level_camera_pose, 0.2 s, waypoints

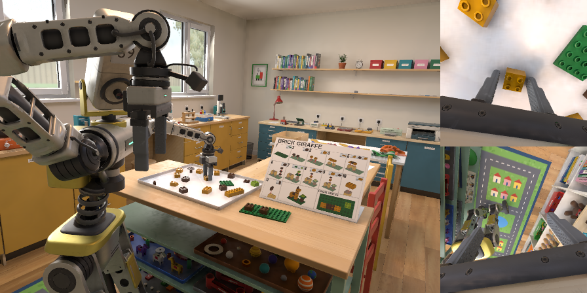R -118 131 517, 0 100 0, -5 0 -100, 110. L -48 491 1500, 0 100 0, 48 0 -88, 48. Base. Camera 514, 1 21 98, 100 -4 0
R471533379500600500495500400110 L488623625500600500548500412048 B500500500

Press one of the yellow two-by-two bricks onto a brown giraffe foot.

L488623625500600500548500412008
